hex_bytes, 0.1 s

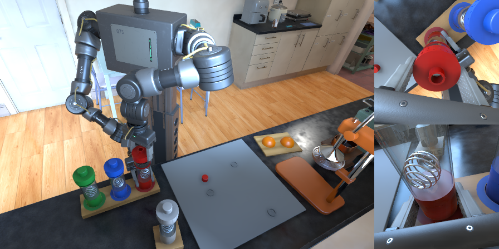R -141 793 545, 41 34 -85, -90 0 -44, 56. L -141 612 545, 0 100 0, -87 0 49, 68. Base. Camera 835, 3 65 76, 100 -5 0

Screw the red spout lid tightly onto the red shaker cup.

80080080080080080094C8038028538008007D26FE800800800
